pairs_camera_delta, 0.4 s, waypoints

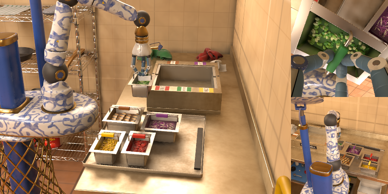R -16 -110 1726, 0 92 39, -16 39 -91, 8, tips 0 -17 146, 7 7 142, -6 8 142. Base. Camera 814, -1 -92 -40

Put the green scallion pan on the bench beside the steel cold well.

position x=-38 y=-34 z=+106 rotation rx=+0.2 ry=-1.4 rz=-0.3 grip=-8 thumb thumb_x=+0 thumb_y=+17 thumb_z=-9 index index_x=-9 index_y=-10 index_z=-8 middle middle_x=+7 middle_y=-12 middle_z=-7 | base forward=+0 left=+0 turn_left=+0.0
